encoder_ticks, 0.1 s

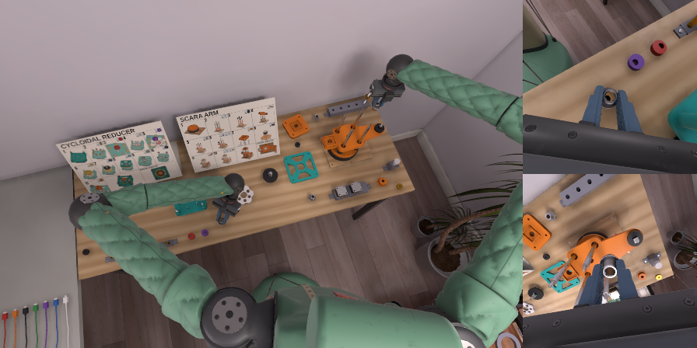R joints 108 36 -122 86 106 -70 40, 893 -228 310, 1 0 -100, 8 -100 0, 20. L joints 69 63 -110 120 -97 94 36, 423 378 42, -56 27 -79, 43 90 0, 20. Torso joints 791. Base. Camera 170 178 1329, 35 3 -94, 8 -100 0
3278,2452,659,3031,3253,1256,2499,20,2838,2766,798,3418,949,3112,2458,20,791,0,0,2048

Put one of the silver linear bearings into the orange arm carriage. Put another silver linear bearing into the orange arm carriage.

3305,2466,665,3116,3247,1248,2567,0,2838,2766,798,3417,948,3112,2457,0,791,0,0,2048
